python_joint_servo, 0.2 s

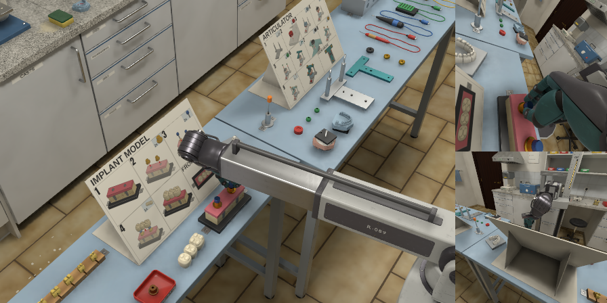R joints -5 89 242 -26 -115 133, 707 -27 977, 2 0 -100, -69 -72 -1, 9, tips 14 34 122, 24 58 122, 6 60 123, -8 29 65, -16 31 56. Torso joints 689. Base. Camera 118 890 2227, 38 -59 -71, -84 -54 -1
arm.servo_j([-0.087, 1.556, 0.242, -0.460, -2.008, 2.325])
arm.gripper.move(0.009)
arm.move_thumb(0.014, 0.034, 0.122)
arm.move_index(0.024, 0.058, 0.122)
arm.move_middle(0.006, 0.060, 0.123)
arm.move_ring(-0.008, 0.029, 0.065)
arm.move_little(-0.016, 0.031, 0.056)
torso.move(0.689)
base.move(0.000, 0.000, 0.000)

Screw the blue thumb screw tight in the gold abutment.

arm.servo_j([-0.085, 1.555, 0.243, -0.456, -2.013, 2.318])
arm.gripper.move(0.008)
arm.move_thumb(0.014, 0.033, 0.122)
arm.move_index(0.024, 0.059, 0.122)
arm.move_middle(0.006, 0.061, 0.123)
arm.move_ring(-0.008, 0.028, 0.065)
arm.move_little(-0.016, 0.031, 0.057)
